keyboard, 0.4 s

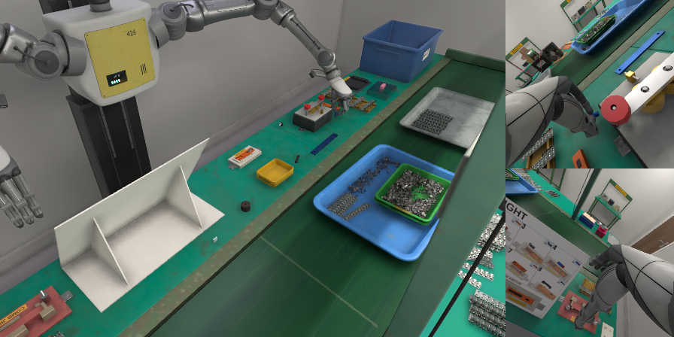R -472 502 524, 0 100 0, 76 0 -65, 104, tips 9 -10 133, 25 112 135, 7 113 135, -11 113 131. L 369 766 1343, 2 100 -3, -62 3 78, 0, tips 18 -41 123, 19 -60 125, 7 -47 72, -11 -45 64. Base. Camera 1552, 0 62 78, 100 0 0

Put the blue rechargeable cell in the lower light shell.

L> r41
